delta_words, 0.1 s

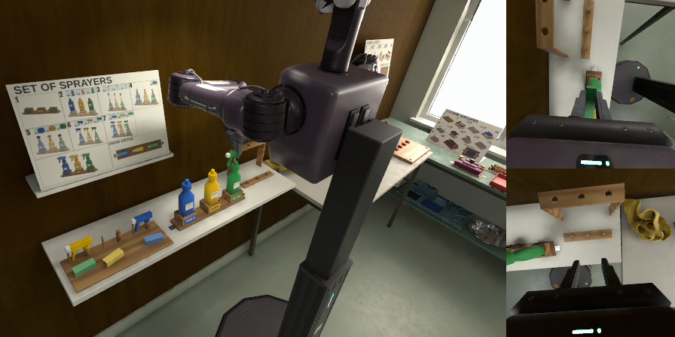R 191 639 1269, -13 98 13, 72 0 70, 40. L 17 645 1143, 12 99 12, 70 0 -71, 17. Base. Camera 1691, 7 53 84, 99 -13 0

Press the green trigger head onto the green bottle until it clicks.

R right 0 tipaway 0 L down 1 near 12 tipaway 0 close 16 B500500500
